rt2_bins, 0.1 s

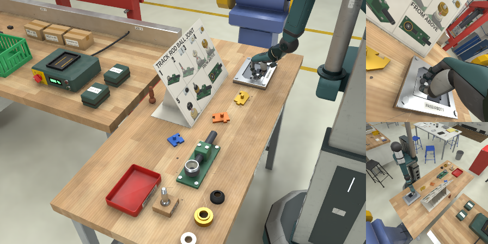R 215 482 38, 4 3 -100, 30 95 4, 4, tips 15 36 124, 24 52 125, 6 58 125. Base. Camera -1113 158 961, 65 36 -67, 45 -89 -4

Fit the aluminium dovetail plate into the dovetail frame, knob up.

0 128 128 128 128 128 128 244 128 122 129 128 130 128 128 134 130 128 128 128
